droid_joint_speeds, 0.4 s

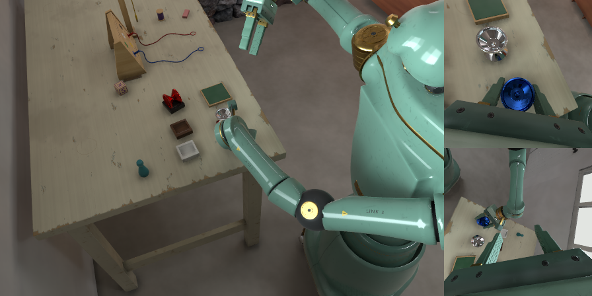R joints 84 83 -30 124 148 -96 116, 408 -280 354, 42 58 -70, 44 54 72, 68. L joints 74 -21 -71 51 101 -84 155, 443 -259 25, -20 -53 -82, -93 37 -1, 55. Torso joints 255. Camera 575 435 926, -6 -59 -80, -98 18 -6

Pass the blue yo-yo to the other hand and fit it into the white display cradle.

[0.00, 0.00, 0.00, 0.00, 0.00, 0.00, 0.00, 0.38, 0.16, 0.05, 0.11, 0.19, 0.18, -0.19, 0.21, 0.64, 0.000]
